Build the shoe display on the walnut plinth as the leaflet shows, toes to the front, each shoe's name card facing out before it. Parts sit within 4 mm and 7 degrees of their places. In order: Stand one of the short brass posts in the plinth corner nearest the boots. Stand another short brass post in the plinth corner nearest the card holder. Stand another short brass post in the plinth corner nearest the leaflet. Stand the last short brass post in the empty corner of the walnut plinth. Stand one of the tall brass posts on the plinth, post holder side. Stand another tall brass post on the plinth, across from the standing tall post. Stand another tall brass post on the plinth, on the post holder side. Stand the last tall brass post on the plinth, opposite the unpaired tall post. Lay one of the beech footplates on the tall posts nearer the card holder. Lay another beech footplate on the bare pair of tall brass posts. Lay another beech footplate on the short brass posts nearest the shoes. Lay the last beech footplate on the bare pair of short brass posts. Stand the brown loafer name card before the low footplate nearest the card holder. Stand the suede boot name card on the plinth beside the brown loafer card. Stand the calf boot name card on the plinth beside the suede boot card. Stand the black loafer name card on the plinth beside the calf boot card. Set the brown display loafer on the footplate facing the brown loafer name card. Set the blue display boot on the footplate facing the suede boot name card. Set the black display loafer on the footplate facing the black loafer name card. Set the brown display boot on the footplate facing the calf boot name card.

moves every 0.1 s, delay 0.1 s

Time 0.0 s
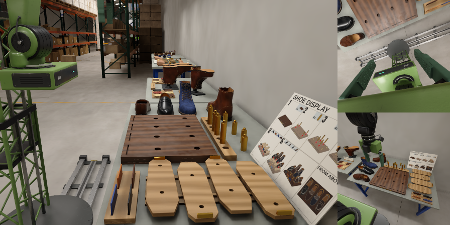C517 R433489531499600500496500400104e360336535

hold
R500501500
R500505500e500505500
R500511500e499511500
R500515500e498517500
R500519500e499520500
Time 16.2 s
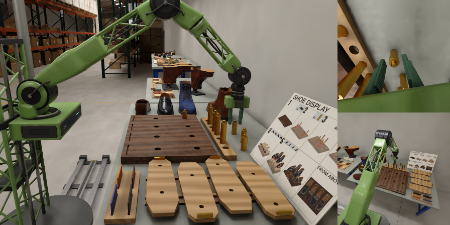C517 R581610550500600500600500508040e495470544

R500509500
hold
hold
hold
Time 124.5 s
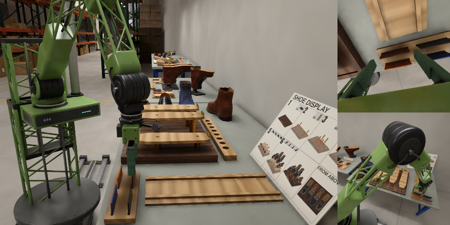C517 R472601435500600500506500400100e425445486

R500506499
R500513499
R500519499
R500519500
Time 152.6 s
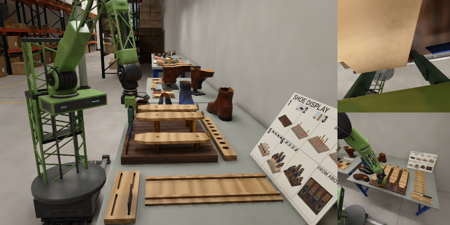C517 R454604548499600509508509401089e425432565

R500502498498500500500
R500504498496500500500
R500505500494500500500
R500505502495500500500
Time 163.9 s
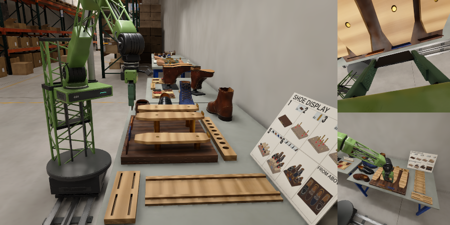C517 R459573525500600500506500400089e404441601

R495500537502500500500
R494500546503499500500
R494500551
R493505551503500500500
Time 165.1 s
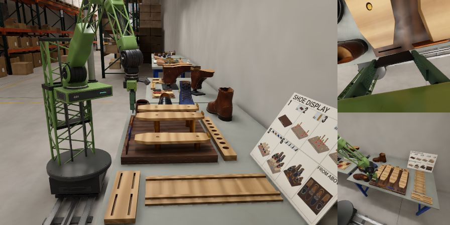C517 R451595577499600508507508401089e411434616

R499518507
R500507502
hold
hold
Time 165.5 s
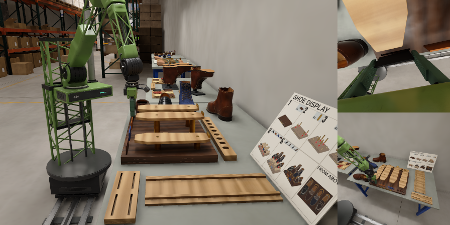C517 R451601580499600509507509401089e413437614

hold
R500502500
R500505500
R500506500
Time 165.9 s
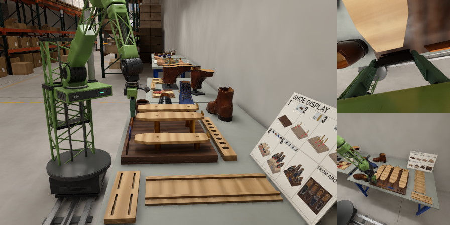C517 R451602580499600509507509401089e414437614

R501504500
R501502500
R501502500
R499501500
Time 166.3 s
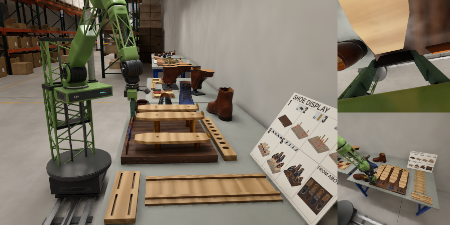C517 R451604580499600509507509401089e415438613

R498500500
R499501499
R500501500
R501501500
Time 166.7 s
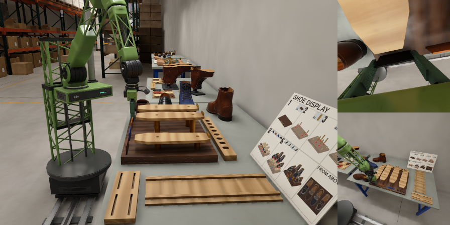C517 R451604580499600509507509401089e415438613

hold
hold
hold
R500501499499500500500
R500502498498500500500
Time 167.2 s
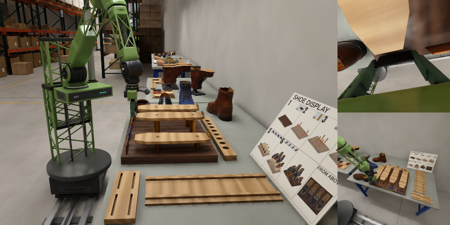C517 R451604580499600508507508401089e415439613

R500504499496500499500
R499505500494500499500
R500505501495500500500
R500504501497500500500
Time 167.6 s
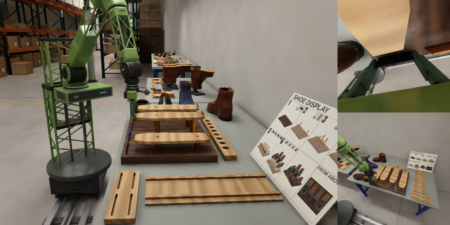C517 R451606580500600501507501400089e416439614

R500503501
hold
R500501500
R500501500500500500500
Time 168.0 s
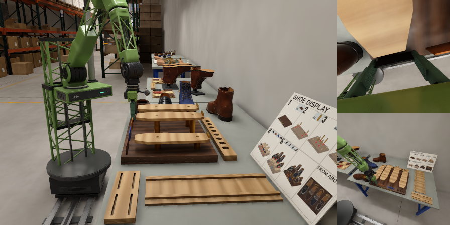C517 R451607580500600500507500400089e417439614

hold
hold
R500501500500500500511
hold
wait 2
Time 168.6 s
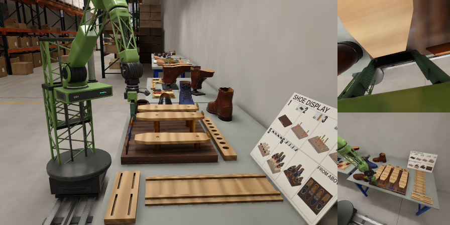C517 R451607580500600500508500400100e417439614

R500496500
R500490500
R500480500
R500468501
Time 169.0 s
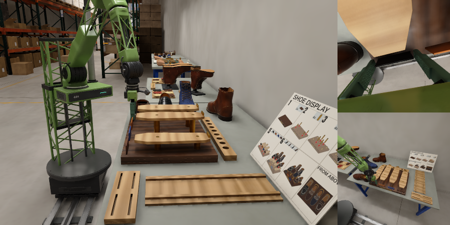C517 R451604580500600500507500400100e414436617

R500464503500502500500
R500468506500505500500
R501479511500509500500
R502489517500514500500
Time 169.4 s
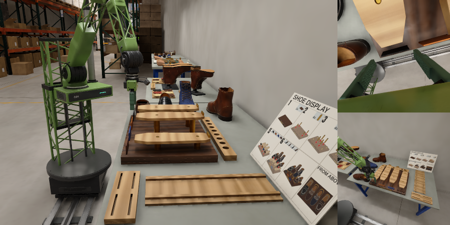C517 R451591582500600500502500400100e408428625

R503496521500517500500
R502499522500518500500
R502500522500518500500
R503500523501518500500
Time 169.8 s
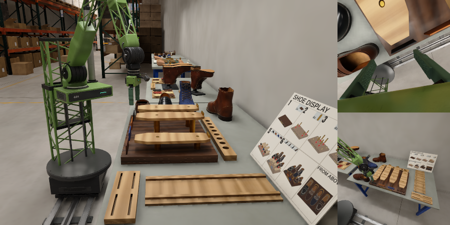C517 R452589591500600500477500403100e409425630

R503500523501518500500
R502500523500519500500
R502500523500519500500
R503500523500518500500
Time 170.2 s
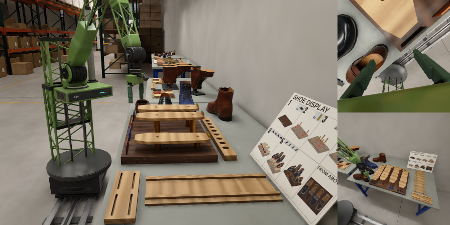C517 R453589601500600500451500413100e411423636

R503500523500518500500
R502500523501518500500
R502500522501518500500
R502500523500519500500
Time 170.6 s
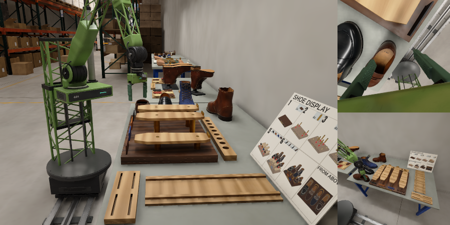C517 R454589611500600500429500429100e412422642

R503500523500519500500
R503499523500518500500
R502500523500518500500
R502500523500518500500
